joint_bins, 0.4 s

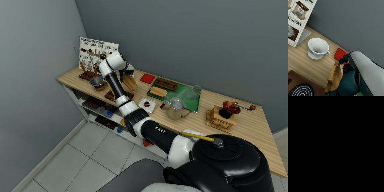R joints 50 -2 73 -32 -91 54, 646 -295 183, 15 3 -99, 52 -85 5, 53, tips 15 2 125, 15 96 126, 7 45 62, -10 43 56, -22 42 51. Torso joints 329. Base. Head -35 44. Camera 84 -50 630, 55 -41 -73, -57 -82 3

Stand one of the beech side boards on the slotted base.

134 106 101 121 174 174 103 128 128 128 128 128 128 128 128 128 128 128 128 128 128 128 128 128 128 128 128 128
